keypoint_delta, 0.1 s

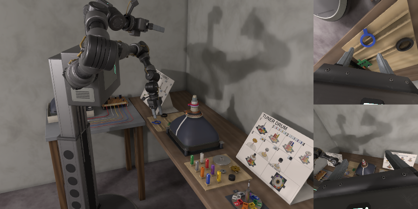R -22 154 1273, 71 29 64, 68 -8 -73, 110. L -2 819 1836, 20 97 -12, 53 0 85, 68. Base. Camera 1650, -1 37 93, 100 1 0

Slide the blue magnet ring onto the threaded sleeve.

R500500499 L493511508501500498499500498 B500500500
